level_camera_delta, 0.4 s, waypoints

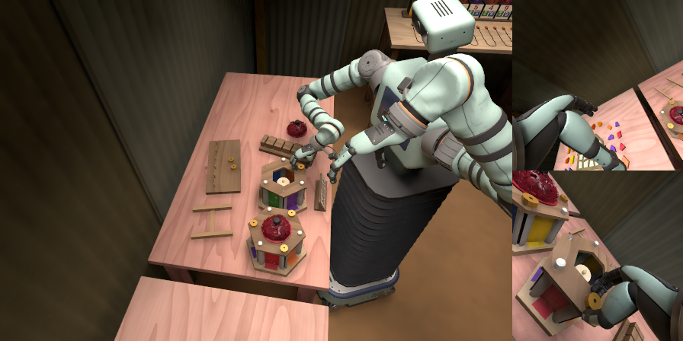R 148 967 853, 0 100 0, -100 0 -1, 28, tips 12 18 104, 20 59 105, 6 59 105. L 173 458 394, 0 100 0, 97 0 24, 81, tips 13 10 103, 18 -89 104, 3 -90 105. Base. Camera 1987, -3 76 66, 100 3 0

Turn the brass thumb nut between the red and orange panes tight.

R500498500500472499507t501497500i500503500m500505500 L500500500500500500500 B500500500
